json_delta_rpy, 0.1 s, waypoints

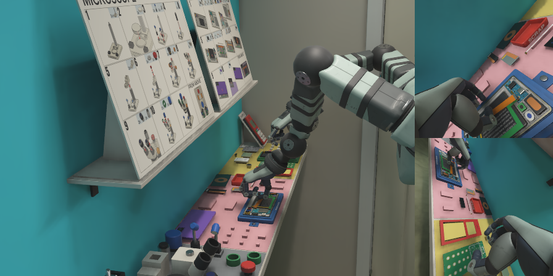R 474 -300 86, 0 1 -100, 81 58 0, 22, tips 14 16 90, 13 63 92, 5 37 62, -8 34 56. L 501 13 22, 7 0 -100, -99 -9 -7, 7, tips 15 -25 90, 15 -53 92, 5 -36 62, -8 -34 56. Base. Camera 210 1266 591, 31 -91 -28, -95 -31 -5

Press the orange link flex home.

{"right": {"position": {"x": -0.1, "y": 0.5, "z": -0.6}, "thumb": {"thumb_x": -0.1, "thumb_y": -0.2, "thumb_z": 0.0}, "index": {"index_x": 0.5, "index_y": -0.8, "index_z": -0.1}, "middle": {"middle_x": 0.0, "middle_y": 0.0, "middle_z": 0.3}, "ring": {"ring_x": 0.0, "ring_y": 0.0, "ring_z": 0.1}}, "left": {"position": {"x": -5.7, "y": -40.8, "z": 2.0}, "rotation": {"roll": 0.3, "pitch": -0.2, "yaw": -8.9}, "grip": 0.08, "thumb": {"thumb_x": 0.1, "thumb_y": 0.1, "thumb_z": -0.1}, "index": {"index_x": -0.5, "index_y": 0.3, "index_z": -0.1}, "middle": {"middle_x": 0.0, "middle_y": -0.1, "middle_z": 0.0}, "ring": {"ring_x": 0.0, "ring_y": 0.0, "ring_z": 0.1}}, "base": {"forward": 0.0, "left": -0.2, "turn_left": 0.0}}
